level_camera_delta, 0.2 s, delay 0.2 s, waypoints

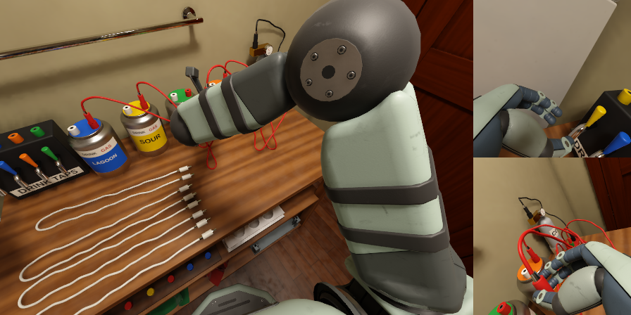R -77 303 493, -57 28 78, 82 18 54, 10, tips 12 25 104, 20 49 104, 4 47 105, -8 36 47. L -607 408 216, -32 41 86, 89 -18 42, 27, tips 13 -20 104, 20 -59 105, 5 -59 106, -8 -34 55. Base. Head -16 50. Camera 583, 0 77 64, 100 0 0

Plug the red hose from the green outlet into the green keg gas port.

R472513561526479499490t500521492i498490496m501489494r500499500 L500500500500500500501t499501500i500500500m500498499r500500500 B500500500
